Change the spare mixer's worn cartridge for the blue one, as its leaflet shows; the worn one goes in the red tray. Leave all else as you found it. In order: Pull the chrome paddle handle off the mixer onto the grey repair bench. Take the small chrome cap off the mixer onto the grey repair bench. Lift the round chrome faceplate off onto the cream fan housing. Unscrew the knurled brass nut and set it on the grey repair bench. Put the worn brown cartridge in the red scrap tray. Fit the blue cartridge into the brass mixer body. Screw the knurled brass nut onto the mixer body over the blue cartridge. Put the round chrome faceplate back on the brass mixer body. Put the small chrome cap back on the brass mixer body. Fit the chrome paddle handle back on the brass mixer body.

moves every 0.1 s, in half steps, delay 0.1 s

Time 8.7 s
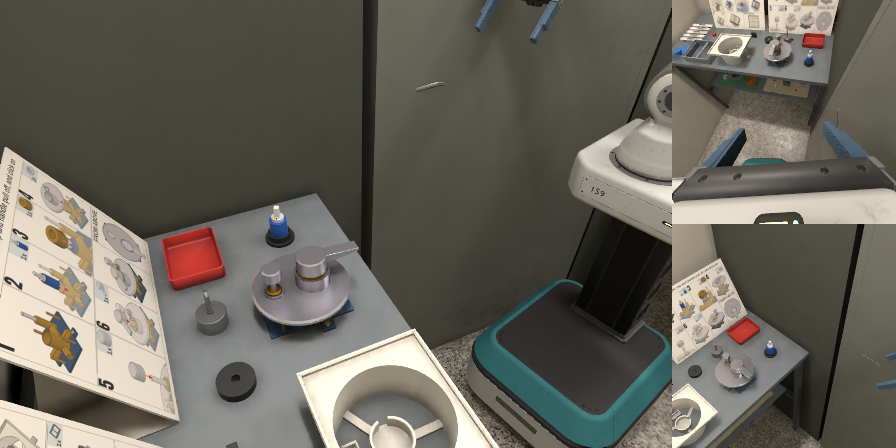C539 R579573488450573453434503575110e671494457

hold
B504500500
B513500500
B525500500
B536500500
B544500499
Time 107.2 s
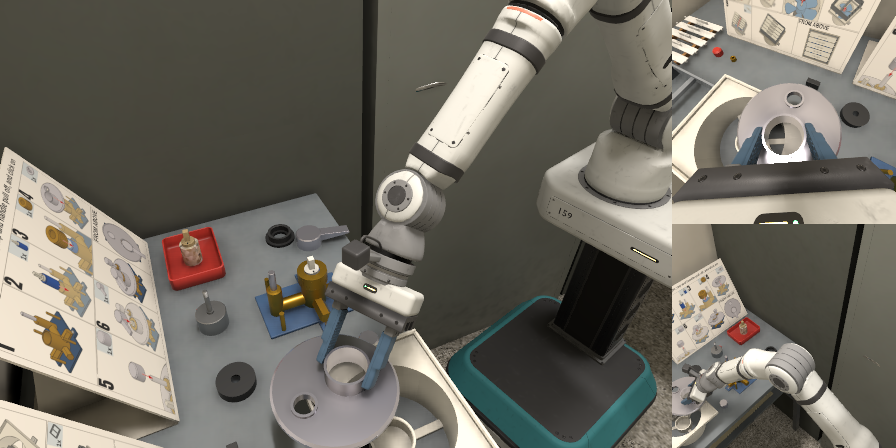C539 R499630339462574445417500556058e578524409

R500498500500500500490
hold
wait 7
R501486502
R501472506
R493452529500506500500
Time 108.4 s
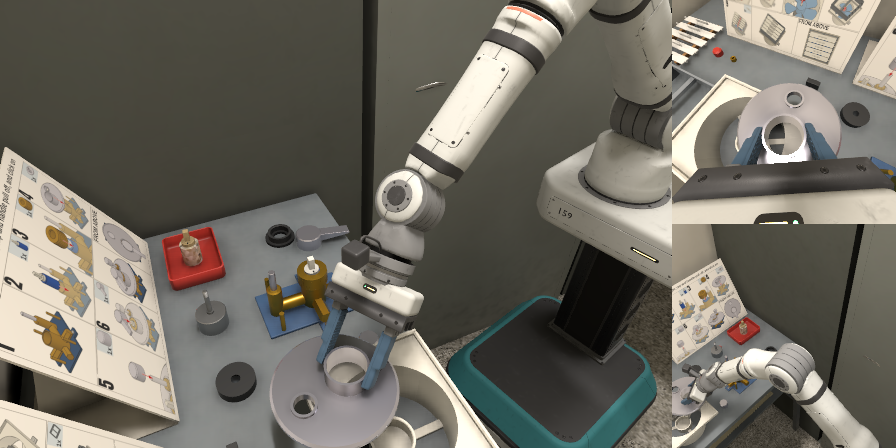C539 R499628339462574445417500556058e579522410

R486444557500510500500
R477450589500514500500
R473466606500514500500
R469480617500516500500
R470488619500516500500
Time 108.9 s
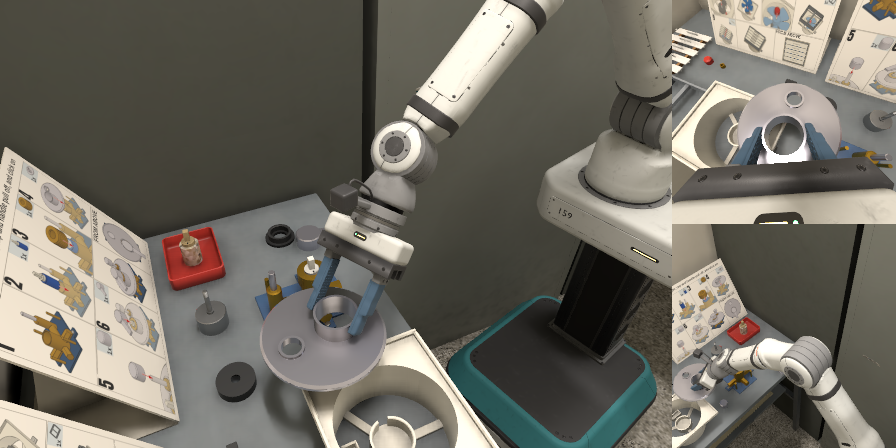C539 R493618360457575449424500565058e582515421

R471496621500516500500
R470502619501516502500
R472516613501516502500
R474528599500514500500
R485538564
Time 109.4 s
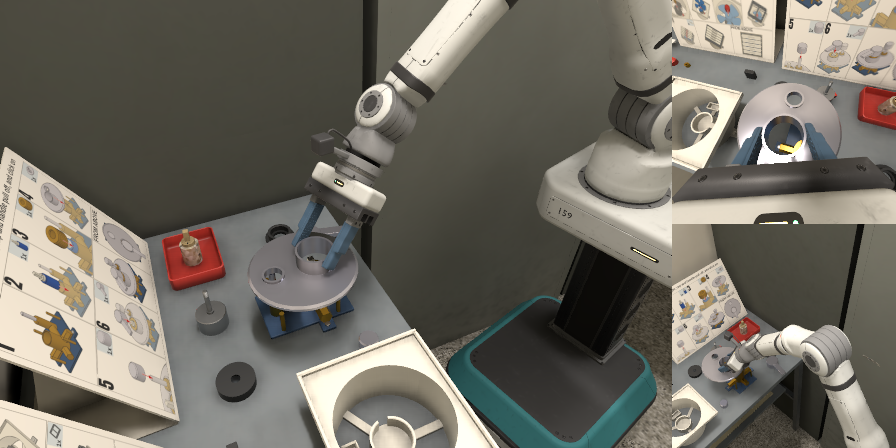C539 R486620387451574455433500574058e580514433

R494542525500504500500
R501538502
R503530497
R502516499
hold
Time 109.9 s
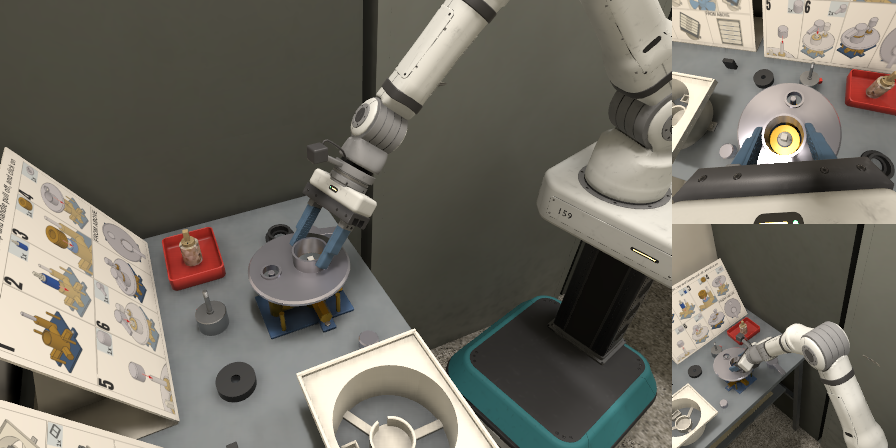C539 R484629392450575457435500576058e575517433

hold
hold
R501508502
R501522502
R501534502
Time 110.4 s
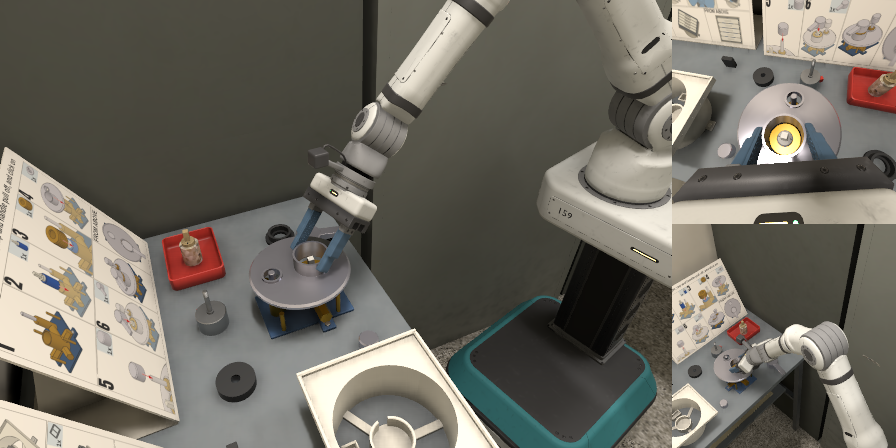C539 R484631392450575457435500576058e574518433

R500536500
R500532500
R502528499
R501516502
hold
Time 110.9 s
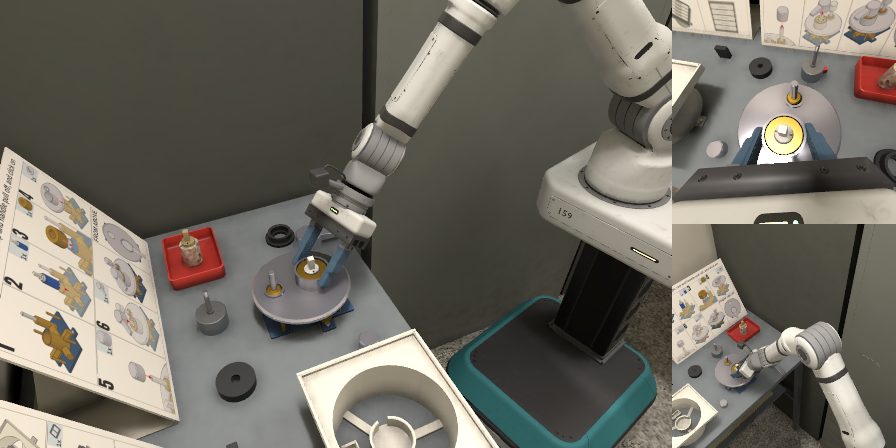C539 R484639392449574456435500576058e570522431

hold
R501502502500500500522
hold
hold
hold
R500498500
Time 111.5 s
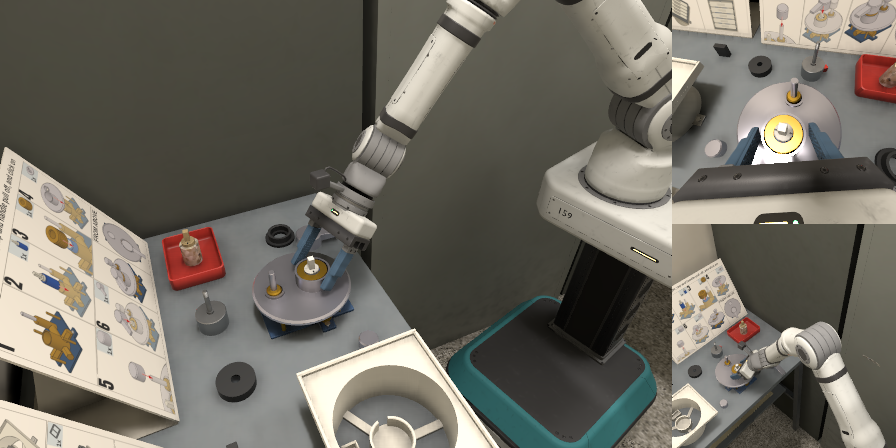C539 R484639392450575456435500576080e570522432

hold
R500494500
R500474500
R501450497500498500474
R517424488498496501500
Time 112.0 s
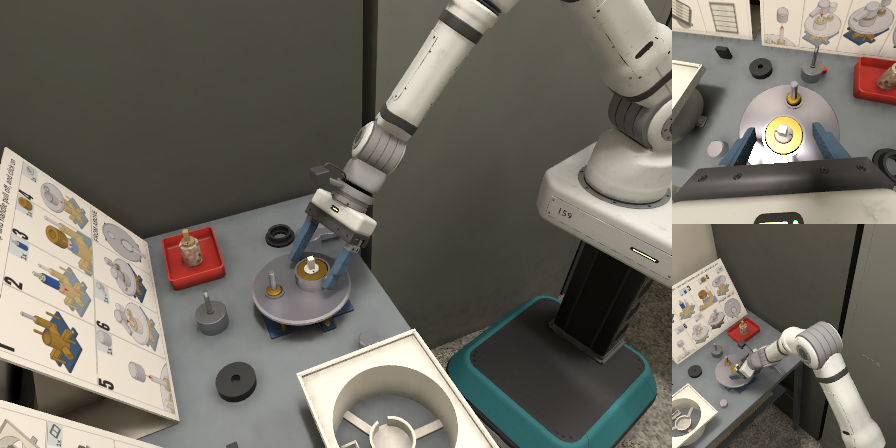C539 R484635392450574456434500575080e572520432

R534416474498494501500
R561434455498492501500
R579468442500490500500
R586510437498490501500
R582542439498492501500
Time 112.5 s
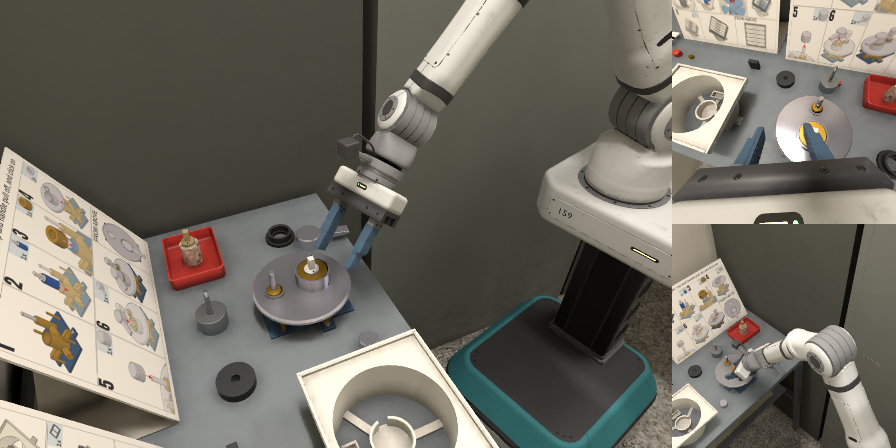C539 R502624380452573451429500570054e586510430

R567574450498492501500
R551592462498490501500
R530596480498492501500
R517584490498494501500
R507550497
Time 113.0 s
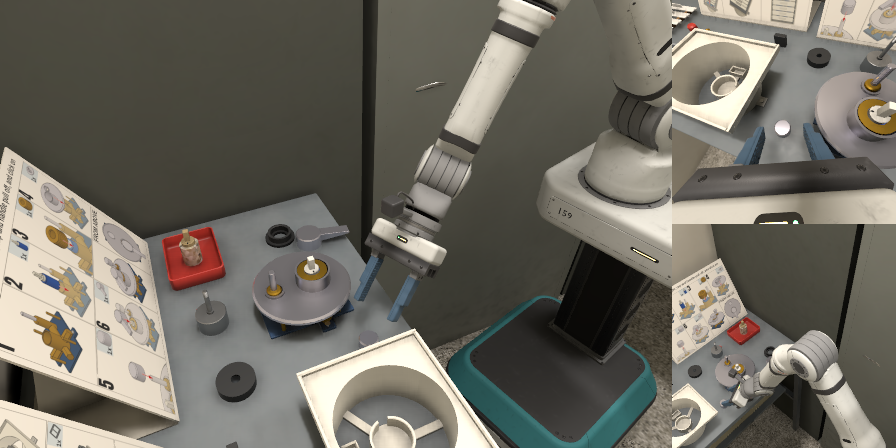C539 R511643373455572448425501566054e577519421

R502520499500498500500
hold
hold
R488516488
R478532475501500502500
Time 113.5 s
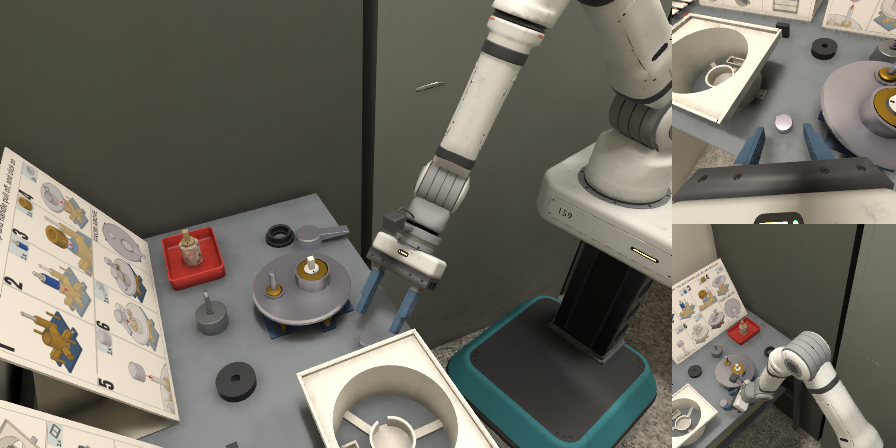C539 R510648371455572448425501566054e575521420

R477538473
R483528481
R491512491
hold
hold
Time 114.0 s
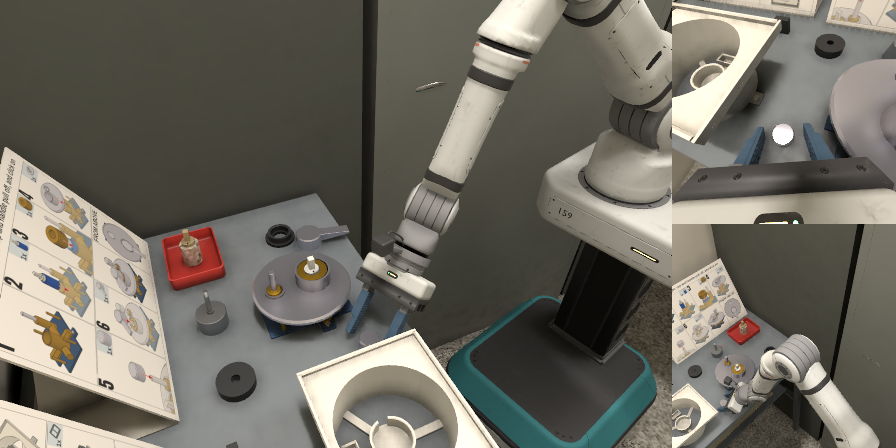C539 R507653368455572448424500566054e571527416

R503500501500500500460
R501500502500500500460
R500500500500500500460
R500498500500500500460
R500498500500500500460
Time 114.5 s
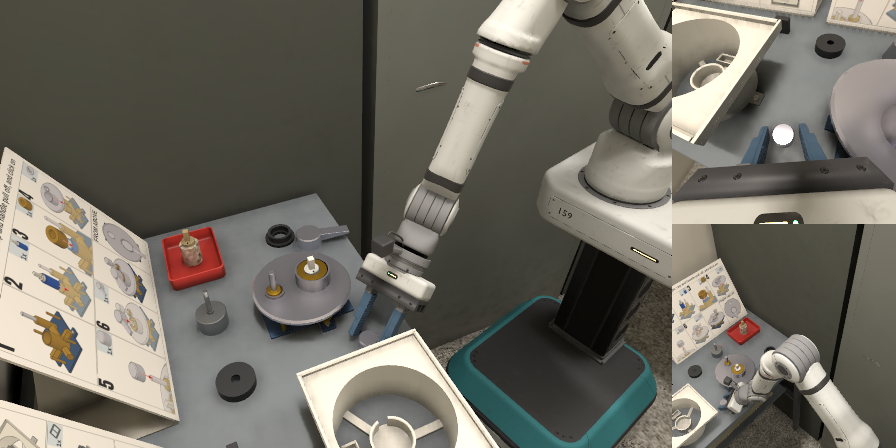C539 R507653368455572448424500566032e571527416

R500500500500500500467
hold
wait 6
R500490500
R500474500
R495446502500502500500
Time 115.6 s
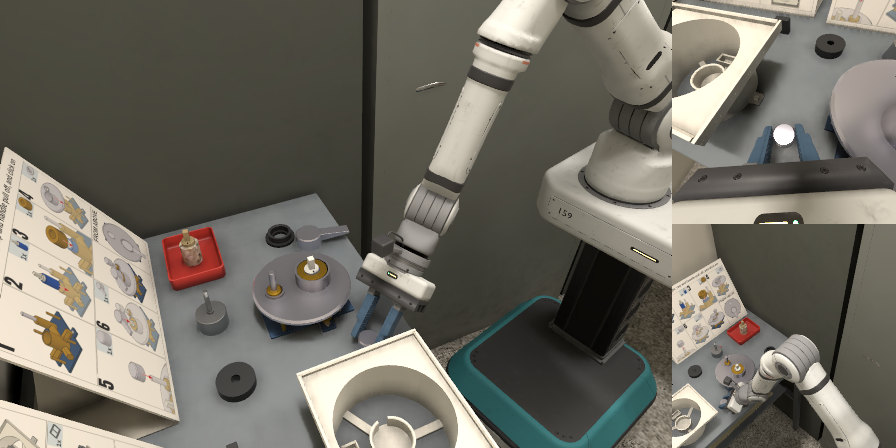C539 R507651368455572448424500566031e572526417

R490424507500504500500
R475410513500506500500
R461408520500506500500
R440416527500506500500
R425426534500508500500
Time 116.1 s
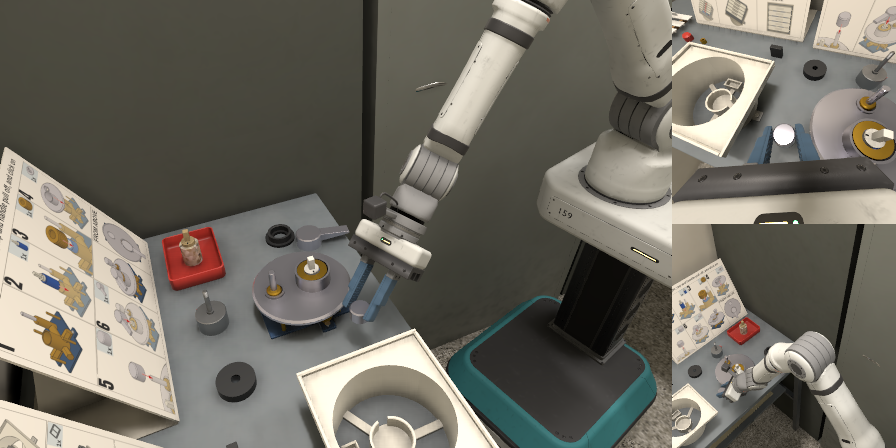C539 R501632371453572450427500568031e581515424

R413444541500508500500
R408458544501508502500
R404478545501506502500
R405492543500506500500
R421508538500506500500
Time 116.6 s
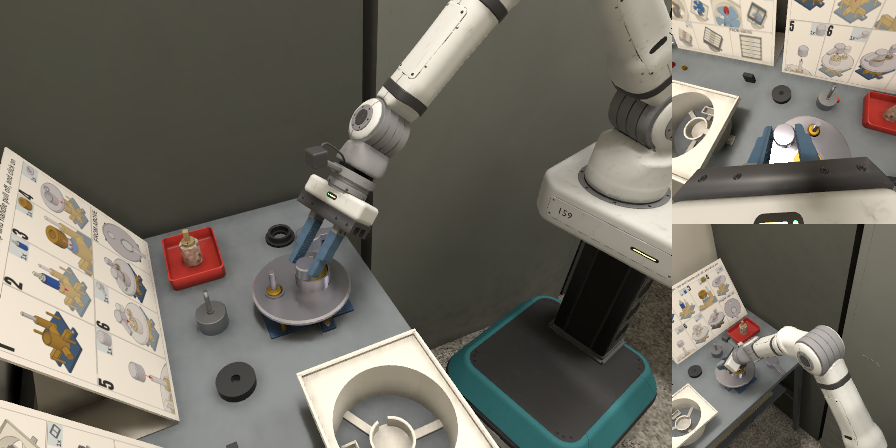C539 R479621381450572453431499572031e574519429

R442520528500506500500
R471526513
R489524505
hold
R503504501
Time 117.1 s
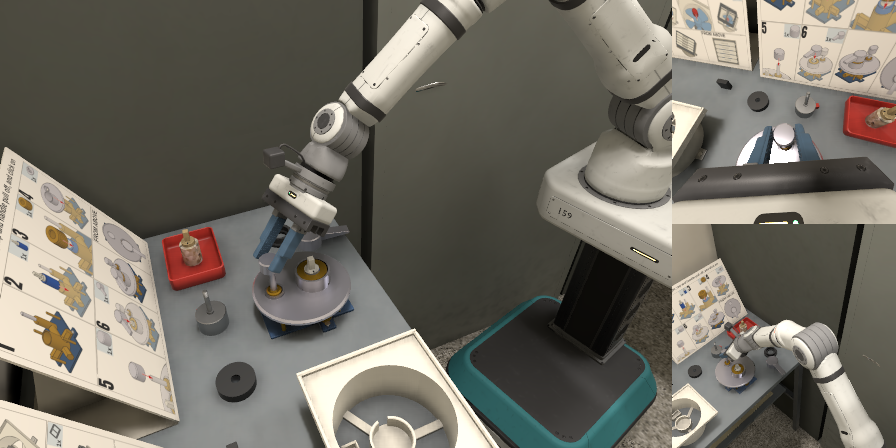C539 R468627385449572454433500574031e568525430

hold
hold
hold
R501502497
R501506497
R501516497
